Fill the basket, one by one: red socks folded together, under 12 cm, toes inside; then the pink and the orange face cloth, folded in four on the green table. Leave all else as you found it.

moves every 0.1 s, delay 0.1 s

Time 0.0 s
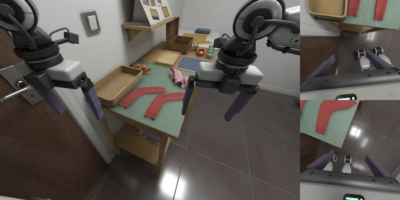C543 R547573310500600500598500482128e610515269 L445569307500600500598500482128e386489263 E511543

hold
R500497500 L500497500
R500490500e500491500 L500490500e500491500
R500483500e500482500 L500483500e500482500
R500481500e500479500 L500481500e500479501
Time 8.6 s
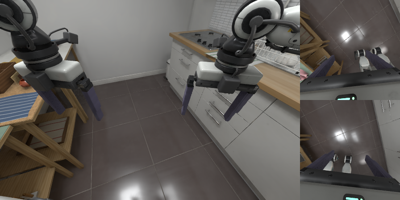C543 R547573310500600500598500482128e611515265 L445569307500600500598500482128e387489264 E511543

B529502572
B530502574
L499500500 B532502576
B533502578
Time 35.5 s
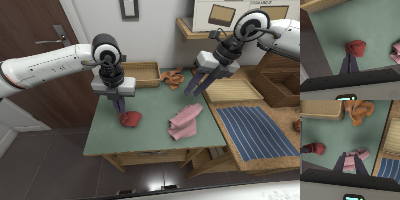C550 R544585332474596506596526509035e621530282 L474599316491600499599509493004e406539288 E495550

L522522498500511515500e550493515
L514521499501505512513e539493509
L507512501501501507500e522496504
R500499500 L502503500500500502531e507500501
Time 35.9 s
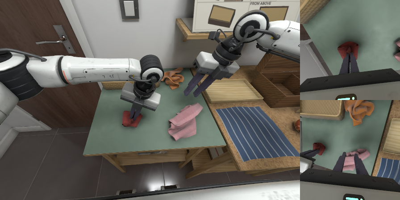C550 R544586332474596506596526509035e621530282 L482608316469595501593530480004e429534296 E495550

Le500500500
L499497500
Re500500499 L498485500e497481500
L495473500501497498526e491473498
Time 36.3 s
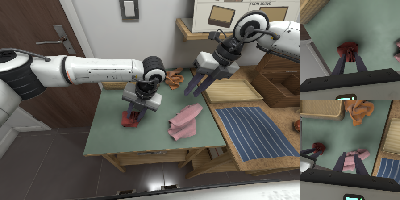C550 R544586332474596506596526509035e621530282 L482607315469595501593531480035e431534296 E495550

L485467500505485493500e471475493
L474467500509473488535e450482486
L467475500511465484500
L467483501510462483527
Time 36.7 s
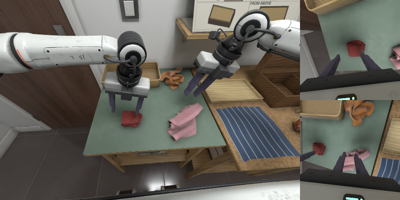C550 R544586332473596506596526509035e621529282 L474593316481598504598519511091e419523293 E495550

L472489501506466485500
L479492500503474488500
L489496500501486494500
L496499500
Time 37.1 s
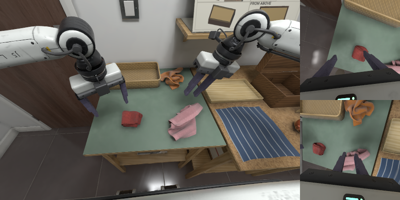C550 R544586332473596506596526509035e621529282 L463588316499600509584496554109e395524281 E495550

L500500500500500500500
hold
hold
L505505501500492504500
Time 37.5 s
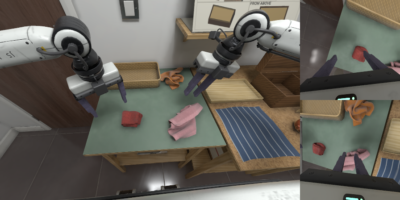C550 R544586332474596506596526509035e621529282 L462588316500600509583495555109e394524280 E495550

L511509501501483508504
L517513501503475512500
L521516502505468514506
L522519502507466515500
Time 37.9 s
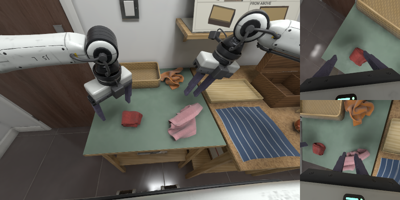C550 R544586332474596506596526509035e621529282 L467592316486599509568503573109e405523287 E495550

L521520501509468514500e560499519
L516521501509475511500e549501512
L511521501507483507500
L505523500504492503500
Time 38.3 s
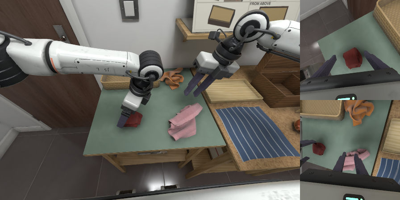C550 R544586332474596506596526509035e620529282 L475601317462592508527503596115e429524296 E495550

L501524500502498501500
L500523500
L500520500500500499478
L501511500
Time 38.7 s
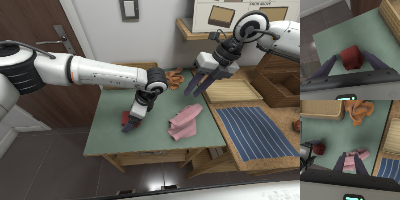C550 R544586332474596506596526509035e621530282 L477612317458590508519501598115e434530297 E495550

L500504500
hold
hold
hold
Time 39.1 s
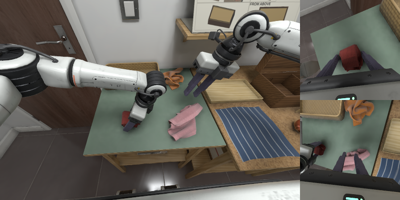C550 R544586332474596506596526509035e621530282 L477614317459591508519500598093e434532297 E495550

L500500500500500500477
hold
L500500500500500500497
hold
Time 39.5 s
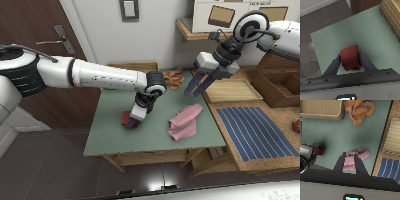C550 R544586332474596506596526509035e621530282 L477614317459591508519500598069e434532297 E495550

L500500500500500500490
L500500500500500500490
L500500500500500500490
L500500500500500500490
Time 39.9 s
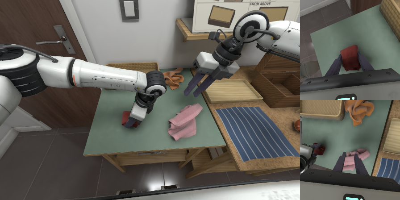C550 R544586332474596506596526509035e621530282 L477614317459591508519500598050e434532297 E495550

L500500500500500500496
hold
L500500500500500500490
L500500500500500500490
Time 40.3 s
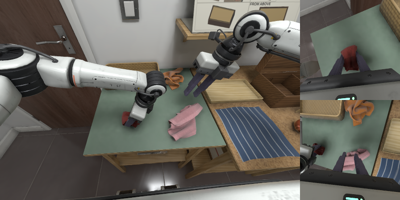C550 R544586332474596506596526509035e621530282 L477614317459591508519500598036e434532297 E495550

L500500500500500500490
L500500500500500500490
L500500500500500500496
hold
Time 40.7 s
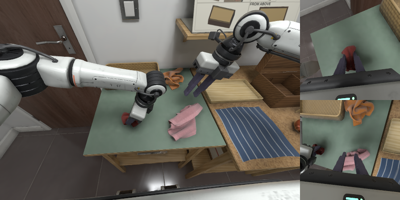C550 R544586332474596506596526509035e621530282 L477614317459591508519500598023e434532297 E495550

L500500500500500500490
L500500500500500500490
L500501500500500500492
L500501500500501500492
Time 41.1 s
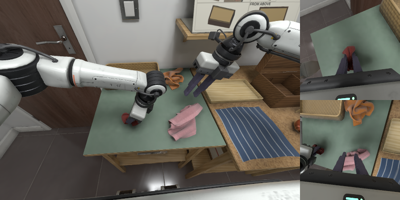C550 R544586332474596506596526509035e621530282 L477614317459591508519500598014e434531297 E495550

L500500499500501500493
L500500500500500500493
L500501500499500500493
hold
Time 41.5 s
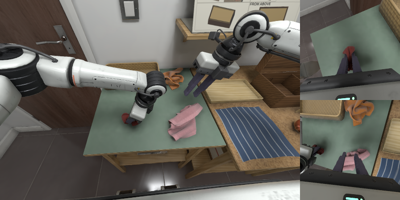C550 R544586332474596506596526509035e621530282 L477614317459591508520500598014e434531297 E495550

L500500500500500500500
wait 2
L500498501
L498488505
L496475511
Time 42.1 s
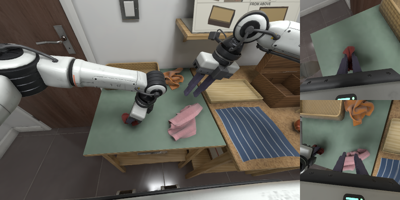C550 R544586332474596506596526509035e621530282 L477614317458591508520500598014e434531297 E495550

L493464519
L490460526
L487465535
L485473541
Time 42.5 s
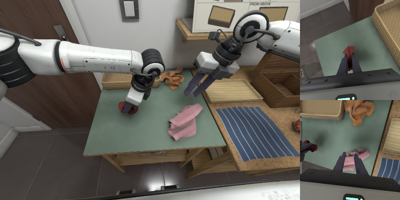C550 R544586332474596506596526509035e621530282 L474600325459591508520500598014e432524296 E495550

L483479545
L483483547501501500500
L483487548500506499500
L482491548499513498500
